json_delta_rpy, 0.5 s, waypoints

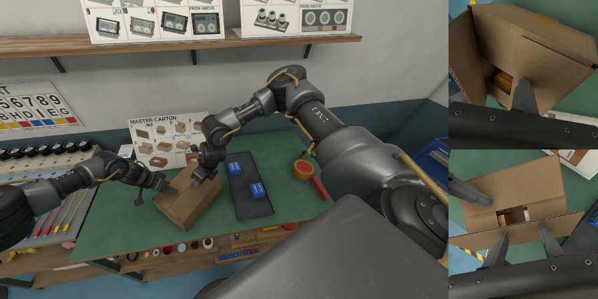R 511 -148 176, 25 18 -95, 46 -88 -5, 55. L 555 -32 121, -15 -55 -82, 81 41 -42, 0. Base. Head -29 45. Camera 120 -40 756, 61 -34 -71, -49 -87 0

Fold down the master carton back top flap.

{"right": {"position": {"x": 31.3, "y": 1.5, "z": -46.0}, "rotation": {"roll": 1.1, "pitch": -6.6, "yaw": -0.9}}, "left": {"position": {"x": -1.0, "y": -0.1, "z": -3.4}, "rotation": {"roll": 0.1, "pitch": 0.3, "yaw": -0.1}}, "base": {"forward": 0.1, "left": 0.0, "turn_left": 0.0}}
